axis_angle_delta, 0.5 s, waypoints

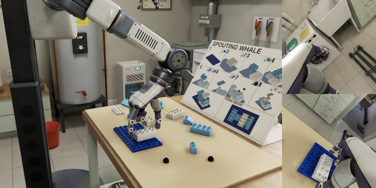R 291 -592 52, 1 0 -100, -98 -21 -1, 52, tips 15 1 125, 15 93 126, 6 44 74, -10 40 66, -22 39 59. L 560 255 400, 0 0 -100, -100 0 0, 96, tips 15 12 123, 21 -106 124, 4 -106 125, -13 -107 122, -28 -104 102. Base. Camera 93 -1267 390, 25 92 -31, 96 -27 0

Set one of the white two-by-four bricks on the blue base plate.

right position: 0.0 0.0 -1.1; gripper: 5.2; thumb: 0.0 0.0 0.0; index: 0.0 0.0 0.0; middle: -0.1 0.0 0.0; ring: 0.0 0.0 0.0; little: 0.0 0.0 0.0
left position: 0.0 0.0 0.0
base: 0.0 0.0 0.0
